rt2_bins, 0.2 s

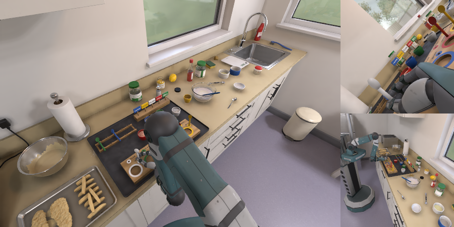R 426 305 68, 30 95 2, 95 -30 -3, 4, tips 16 37 125, 24 56 126, 7 56 125. Base. Head -2 44. Camera 22 171 752, 71 -2 -70, -3 -100 0

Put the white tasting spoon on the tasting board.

0 128 128 128 128 128 128 255 128 128 128 128 128 128 128 128 128 128 128 128 128 128
